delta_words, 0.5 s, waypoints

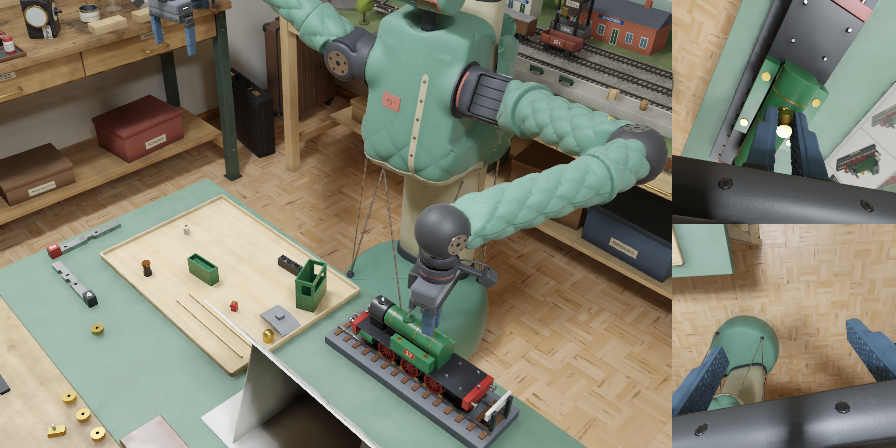R -406 717 1725, 0 100 0, -79 0 61, 110. L 173 890 898, 0 100 0, -50 0 -86, 14. Base. Camera 1047, 0 60 80, 100 -1 0

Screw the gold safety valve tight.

R right 0 L right 1 up 1 cw 63 close 14 B500499500
